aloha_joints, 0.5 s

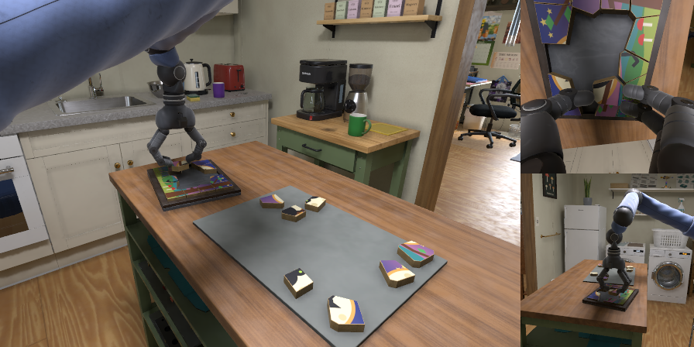R joints 115 -4 -107 94 -70 24 23, 650 254 56, -2 0 -100, -97 24 2, 41, tips 0 -31 159, 15 32 160, -15 32 160. Torso joints 582. Base. Camera 259 -583 403, 60 70 -39, 76 -65 0
[1.999, -0.066, -1.859, 1.645, -1.216, 0.418, 0.397, 0.27, 0.000, -0.031, 0.159, 0.015, 0.032, 0.160, -0.015, 0.032, 0.160, 0.582, 0.000, 0.000, 0.000]

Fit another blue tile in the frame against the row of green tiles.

[1.989, -0.066, -1.859, 1.645, -1.208, 0.409, 0.400, 0.24, 0.000, -0.029, 0.158, 0.015, 0.030, 0.159, -0.015, 0.030, 0.160, 0.582, 0.000, 0.000, 0.000]
